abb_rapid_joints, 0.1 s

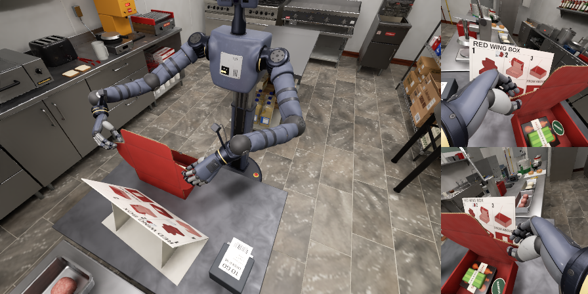R joints 57 29 -24 52 84 -66 8, 723 -221 241, -7 77 -63, 100 8 0, 15, tips 15 31 124, 21 62 126, 4 61 125, -12 62 122, -27 64 109. L joints 53 36 -44 79 74 -46 44, 695 130 241, 6 -78 -63, -100 -8 0, 14, tips 15 -31 124, 21 -61 126, 4 -60 125, -13 -61 122, -28 -64 109. Torso joints 822. Base. Camera 1053 475 845, -62 -35 -70, -50 87 0
T_ROB_R: MoveAbsJ [57.1,28.6,-24.4,52.1,84.5,-65.5,7.7], vmax, fine, tool0;
T_ROB_R: g_MoveTo 15.5;
T_ROB_R: Set_thumb [15.3,31.2,124.5];
T_ROB_R: Set_index [20.9,61.8,125.6];
T_ROB_R: Set_middle [4.1,61.5,125.5];
T_ROB_R: Set_ring [-12.4,62.5,121.8];
T_ROB_R: Set_little [-27.5,64.2,109.3];
T_ROB_L: MoveAbsJ [53.3,35.7,-44.0,79.0,73.8,-46.0,44.4], vmax, fine, tool0;
T_ROB_L: g_MoveTo 14.2;
T_ROB_L: Set_thumb [14.7,-31.3,124.3];
T_ROB_L: Set_index [20.9,-61.1,125.6];
T_ROB_L: Set_middle [3.8,-60.0,125.4];
T_ROB_L: Set_ring [-12.6,-60.7,122.1];
T_ROB_L: Set_little [-27.7,-63.8,109.4];
Set_torso [822.3];
Set_base [0.0,0.0,0.0];

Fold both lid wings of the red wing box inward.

T_ROB_R: MoveAbsJ [55.7,27.7,-24.8,53.9,83.6,-64.0,9.0], vmax, fine, tool0;
T_ROB_R: g_MoveTo 6.4;
T_ROB_R: Set_thumb [15.2,35.7,124.5];
T_ROB_R: Set_index [21.0,55.8,125.6];
T_ROB_R: Set_middle [4.1,56.5,125.5];
T_ROB_R: Set_ring [-12.4,56.5,121.8];
T_ROB_R: Set_little [-27.5,59.3,109.3];
T_ROB_L: MoveAbsJ [53.0,33.9,-44.8,78.5,71.7,-44.9,45.7], vmax, fine, tool0;
T_ROB_L: g_MoveTo 6.0;
T_ROB_L: Set_thumb [14.7,-35.2,124.3];
T_ROB_L: Set_index [20.9,-55.1,125.6];
T_ROB_L: Set_middle [3.8,-54.6,125.3];
T_ROB_L: Set_ring [-12.6,-54.7,121.5];
T_ROB_L: Set_little [-27.7,-57.8,109.4];
